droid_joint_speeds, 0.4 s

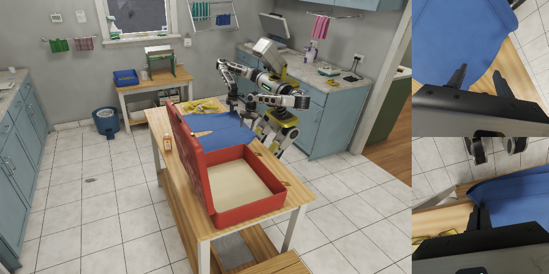R joints 108 46 -116 135 -90 72 -92, 300 -152 873, 0 0 -100, 2 100 0, 4. L joints 125 53 -119 122 -80 77 -78, 389 209 960, 12 1 -99, -61 79 -7, 59. Torso joints 357. Base. Camera 1180 1382 1818, -33 -76 -56, -92 40 -1

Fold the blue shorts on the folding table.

[0.00, 0.00, 0.00, 0.00, 0.00, 0.00, 0.00, 1.00, 0.01, -0.27, -0.05, -0.44, -0.11, -0.12, 1.29, 0.46, 0.000, 0.000, 0.000, 0.000]
